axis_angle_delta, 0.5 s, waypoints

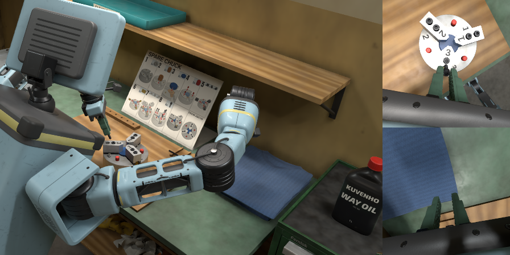R 600 -337 161, 0 -1 -100, -100 3 0, 22. L 385 37 160, 25 -24 -94, -67 -74 1, 12. Base. Camera -377 -901 893, 69 52 -50, 65 -75 11

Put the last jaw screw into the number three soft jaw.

right position: 0.0 0.0 0.0
left position: 0.8 -0.7 -0.1; rotation: 0.69 0.73 0.00 15.9; gripper: 0.0
base: 0.0 0.0 0.0
